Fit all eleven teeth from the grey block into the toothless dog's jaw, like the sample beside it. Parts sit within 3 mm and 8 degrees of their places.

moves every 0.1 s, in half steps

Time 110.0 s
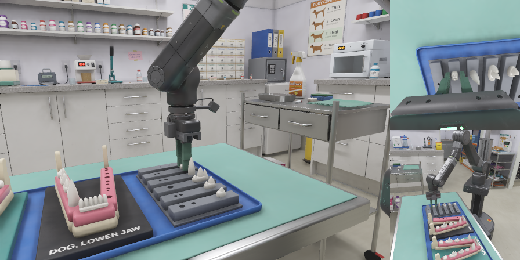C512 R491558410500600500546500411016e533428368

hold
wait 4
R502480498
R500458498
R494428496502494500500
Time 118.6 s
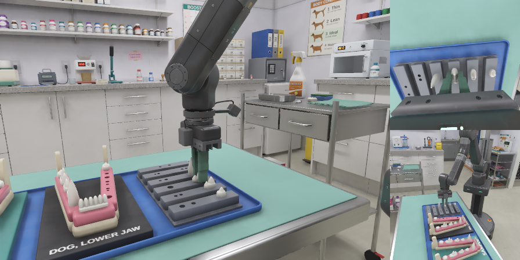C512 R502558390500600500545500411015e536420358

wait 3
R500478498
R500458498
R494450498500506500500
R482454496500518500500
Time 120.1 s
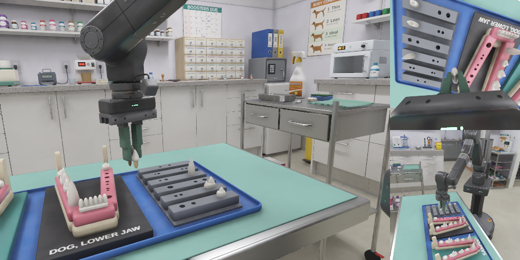C512 R465543384501600500432500427015e526427349

R434508488500566502500
R462508494500540502500
R482506498500522500500
R490504498500512500500
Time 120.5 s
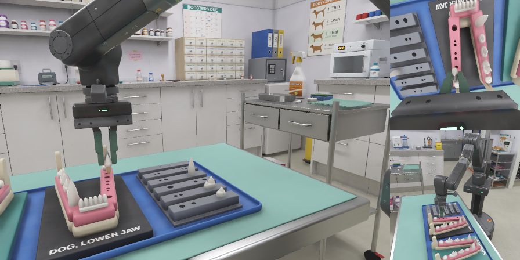C512 R452545383500600500407500462015e520434348

R496502498
hold
hold
hold
R502502500
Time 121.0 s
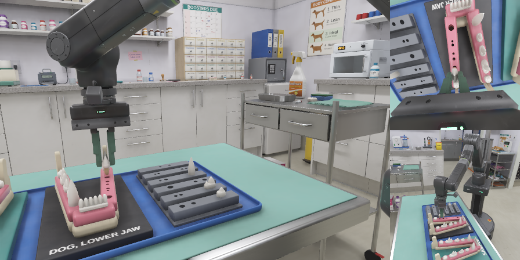C512 R451545382500600500406500465015e520434348

R502508500
R500510500
R500510498
R502510498
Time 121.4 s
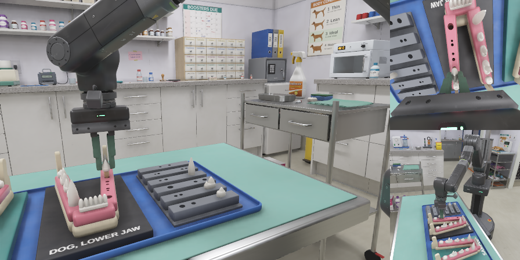C512 R451547382500600500406500465015e519436348

R502510498
R502510500
R502508500
R502506500
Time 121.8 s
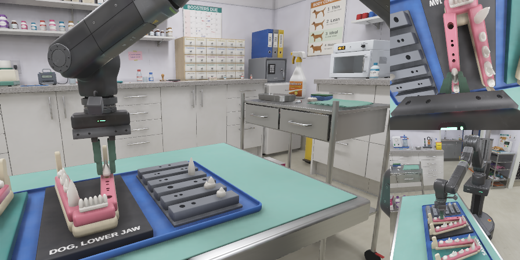C512 R451550382500600500406500465015e518437349

R502506500500502500513
hold
hold
hold
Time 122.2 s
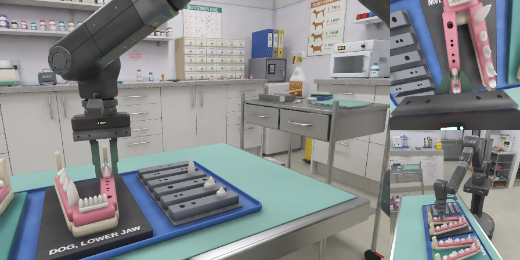C512 R451551382500600500406500466028e518437349

hold
hold
R500472498
R502448498500498500500
R512440498500490500500
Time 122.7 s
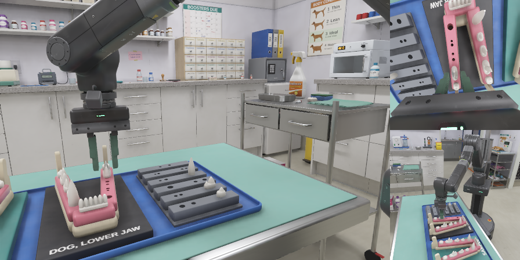C512 R451546382500600500406500466028e520435348

R530444498500476500500
R562450498500448500500
R596460497500418500500
R618474495500400500500
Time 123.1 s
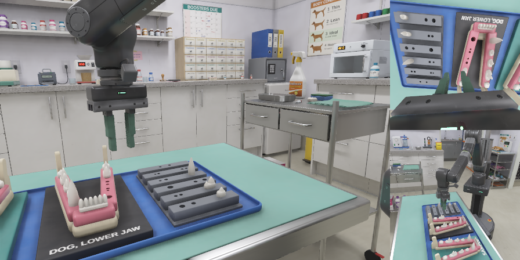C512 R464535382500600500426500433028e530422347

R626488495500392500500
R628502495500388500500
R628514495500388500500
R618530495500398498500
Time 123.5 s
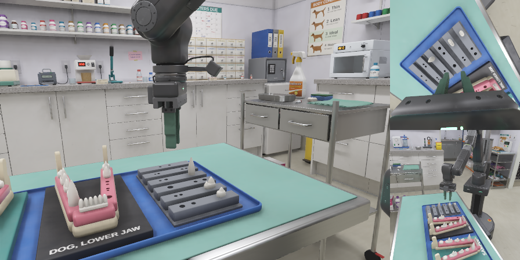C512 R491536381499600500499500400028e544409346

R602542495500412498500
R566542496500442500500
R532534498500472500500
R512524498502488498500
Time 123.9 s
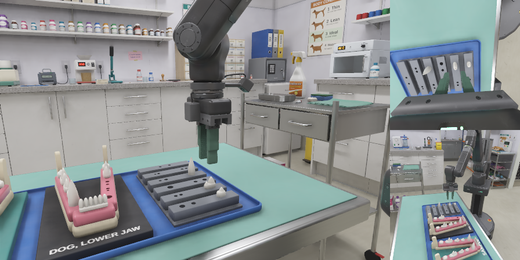C512 R506544380500600499543500410028e546408348

R506514500502494500500
R504506498500498500500
hold
hold
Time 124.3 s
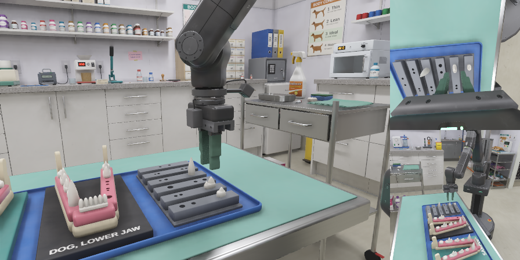C512 R507546380500600500546500411028e545409349

R502498500
R502500500
R502516500
R500532500
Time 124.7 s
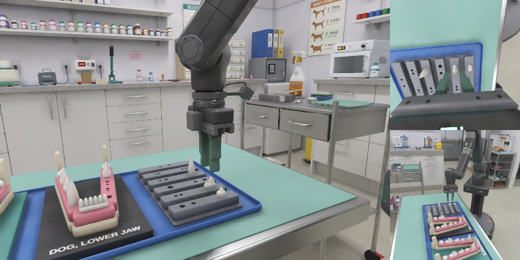C512 R507549380500600500545500411028e544410349

R502542500
R502544498
R502534498
R502522498
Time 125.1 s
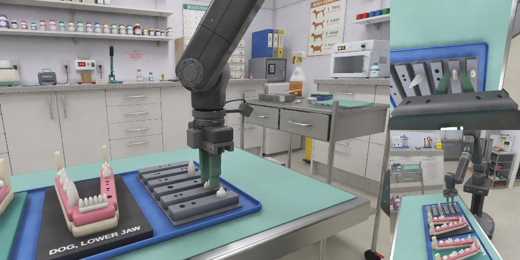C512 R507557380500600500545500411028e538416351

R502510500
hold
hold
R500498498500500500472
hold
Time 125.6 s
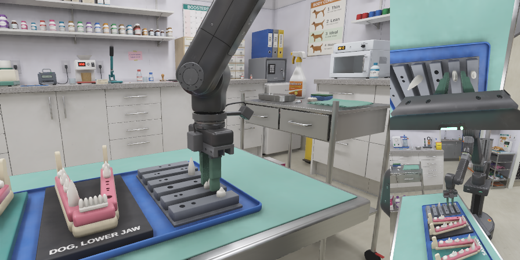C512 R507558380500600500545500411028e537417352

hold
hold
hold
hold
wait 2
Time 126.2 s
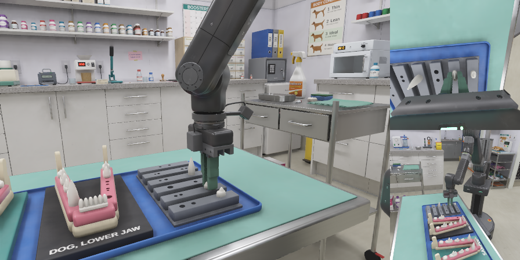C512 R507558380500600500545500411012e537417352

R502478500
R500458500
R496450498500506500500
R484454496500518500500
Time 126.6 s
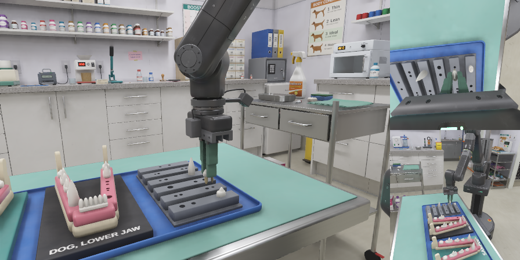C512 R506550380500600500542500409012e541412350

R454460492500544500500
R424466487500570500500
R402476483500590500500
R390484483500604500500
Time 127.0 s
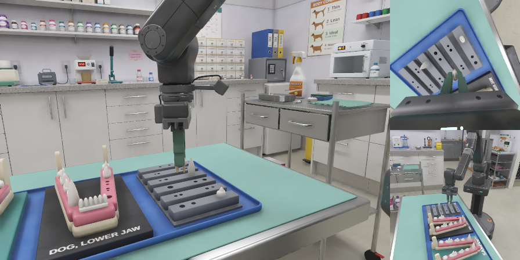C512 R488544377501600500487500401012e539413346

R384490481500610502500
R384494481500610502500
R392500483500604502500
R404506485500592502500
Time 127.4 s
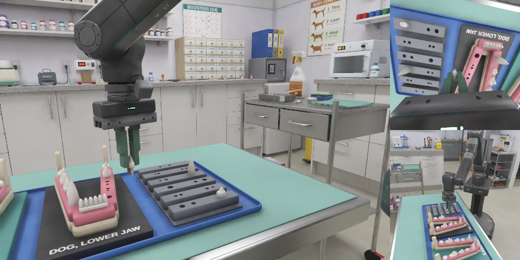C512 R464543374500600500420500440012e528423344

R432508488500566500500
R460508492500540500500
R480506498500522502500
R490504498500512502500
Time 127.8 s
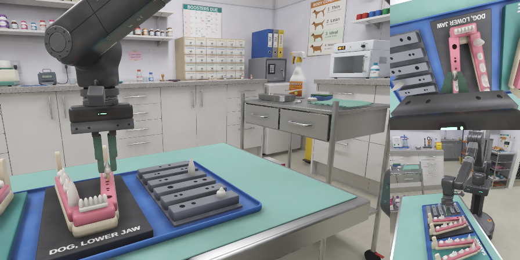C512 R455545372500600500407500464012e522429343

hold
R500498500500502500500
hold
hold
R502500500
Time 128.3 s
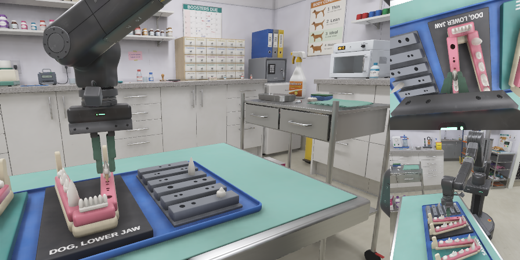C512 R455545372500600500406500466012e522430343

R502504500
R502508500
R502510498
R502510498
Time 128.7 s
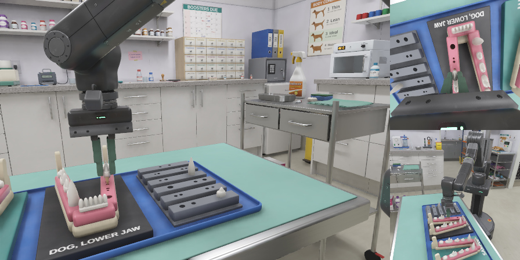C512 R455547372500600500406500466012e521431343

R502510500
R502510500
R500510500
R500510500
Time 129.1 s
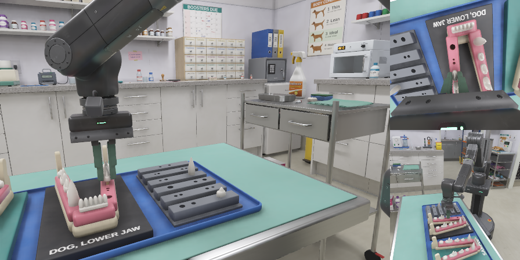C512 R455550372500600500406500466012e520432343

R502508500
R502504500500500500516
hold
hold
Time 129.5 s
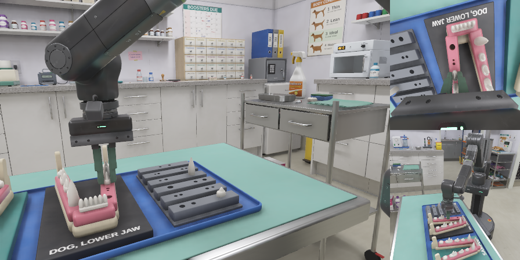C512 R455551372500600500406500466012e520433343

hold
hold
hold
hold
hold
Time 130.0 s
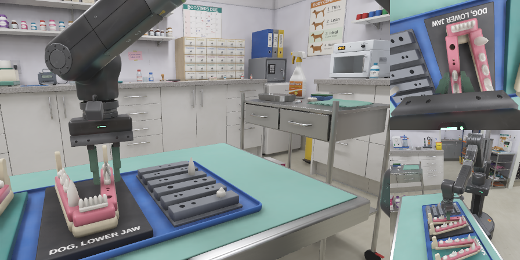C512 R455551372500600500406500466028e520433343

R502476498
R506454498500496502500
R524440498500482502500
R546440498500462500500
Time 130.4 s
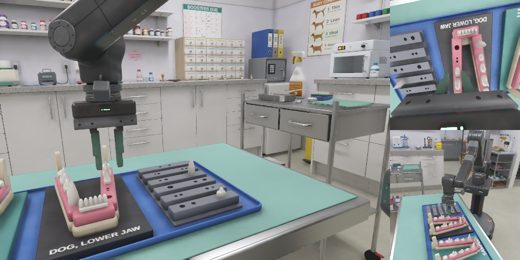C512 R457543372500600500408499461028e524427342

R578444497500434500500
R608456497500410500500
R622472497502398500500
R626488495502394498500
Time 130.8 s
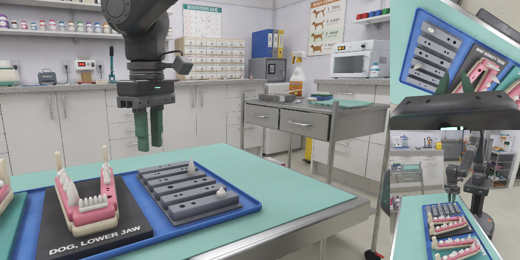C512 R481533371499600500457500410028e539412341

R626504493500394498500
R624518495500394498500
R612534497500404500500
R594546495500422500500
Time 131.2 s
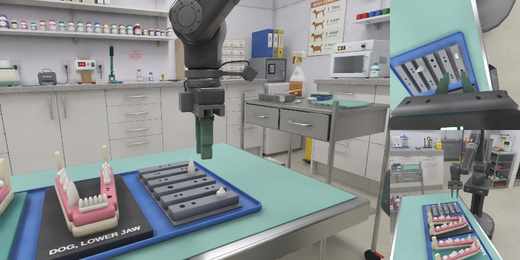C512 R506539371499600500529500404028e550404341

R558544496500452498500
R526534498500476498500
R510522500
R506514500500496500500
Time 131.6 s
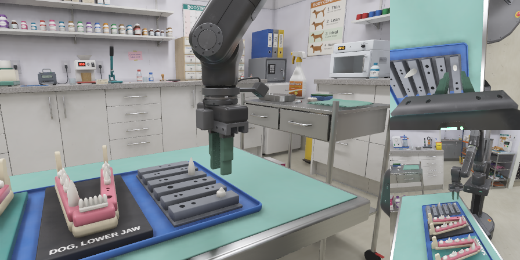C512 R512546370500600500545500411028e548406343

hold
R502500498
hold
hold
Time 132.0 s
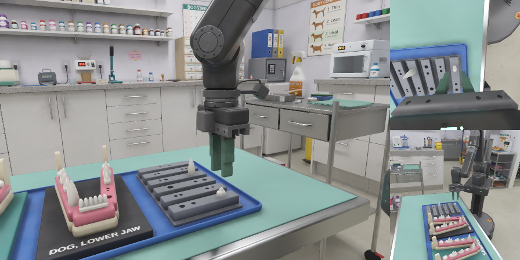C512 R512546370500600500546500411028e547406343

R500516500
R500534500
R500544500
R502544500
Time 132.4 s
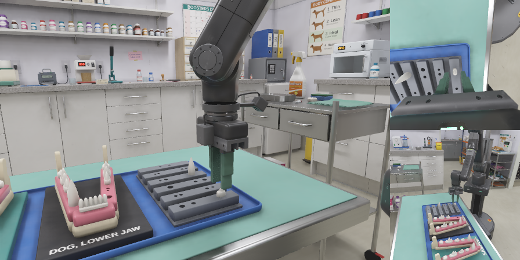C512 R512554370500600500546500411028e542410345

R502534500
R502522500
R502510498
hold
